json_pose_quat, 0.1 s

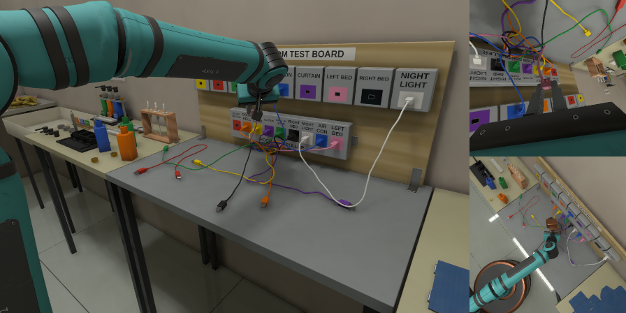R 707 321 229, 31 70 -64, -91 41 1, 16. Camera 208 -393 446, 47 79 -39, 85 -53 -5
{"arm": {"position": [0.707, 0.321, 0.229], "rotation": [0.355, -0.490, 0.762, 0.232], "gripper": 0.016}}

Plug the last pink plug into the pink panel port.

{"arm": {"position": [0.739, 0.273, 0.242], "rotation": [0.380, -0.405, 0.810, 0.188], "gripper": 0.000}}
